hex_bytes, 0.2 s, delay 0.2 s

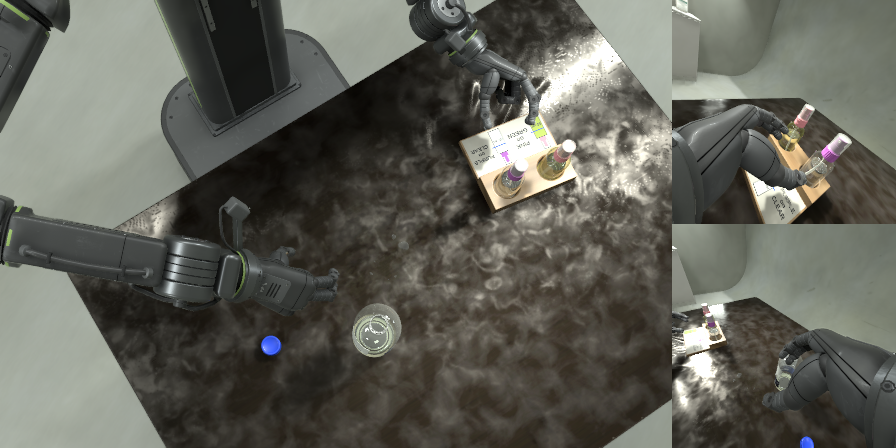R -36 1046 203, 27 86 43, 84 0 -54, 50, tips 13 8 104, 20 71 105, 6 70 105, -8 34 56, -18 33 50. L 274 1187 466, 11 42 -90, -99 -1 -13, 55, tips 13 -5 105, 20 -73 106, 6 -73 105, -8 -34 55, -18 -33 50. Base. Camera 1287, 0 97 24, 100 0 0

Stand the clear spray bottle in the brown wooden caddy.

8008008008008008006108008008008008008008008008008008008008008008008038027AC80080080051C800800800800800800800800800800800800800800800800800800
